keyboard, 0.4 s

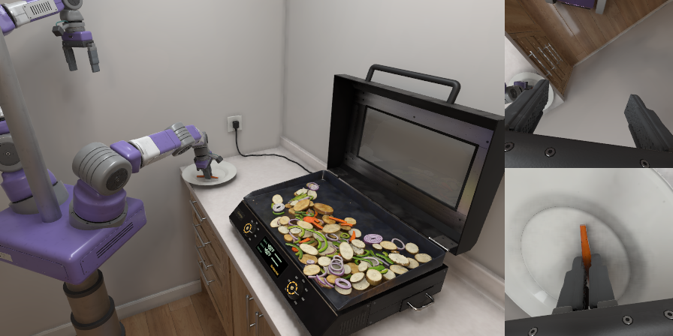R -226 755 1433, 8 95 30, -25 31 -92, 9. L -612 208 1243, 0 100 0, -94 0 35, 94. Camera 780, -1 45 89, 100 2 0

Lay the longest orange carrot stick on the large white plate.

R> z16
